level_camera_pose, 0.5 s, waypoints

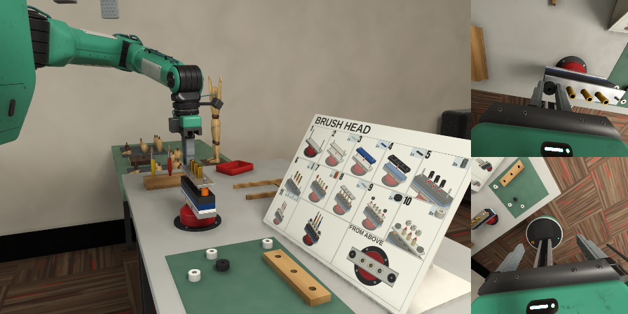R -162 -73 446, 0 100 0, -4 0 -100, 110. L -125 239 955, 0 100 0, 38 0 -93, 24. Base. Camera 381, 0 24 97, 100 1 0
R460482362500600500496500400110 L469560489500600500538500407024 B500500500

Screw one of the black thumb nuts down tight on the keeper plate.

L468560489500600500433500426000
